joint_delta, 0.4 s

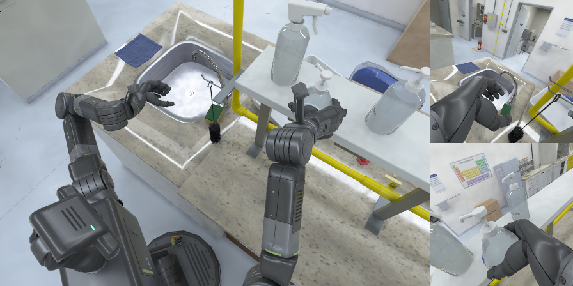R joints 115 8 -71 57 -113 67 -81, 640 61 508, 36 74 -57, 90 -44 0, 91, tips 14 -6 124, 20 100 126, 3 100 125, -13 97 122, -27 95 107. L joints -1 90 47 143 64 -107 134, 346 399 357, 77 -12 -62, -17 -98 -2, 46, tips 15 -16 125, 21 -78 126, 3 -77 125, -12 -78 122, -28 -80 109. Torso joints 338. Camera 256 -204 1063, 18 45 -87, 89 -46 -5

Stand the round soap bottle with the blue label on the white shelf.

R523345391256517422522485t501531501i500492502m501486500r502495500l499502498 L501505501502505500505501t500500500i500500500m500500500r500500500l500500500
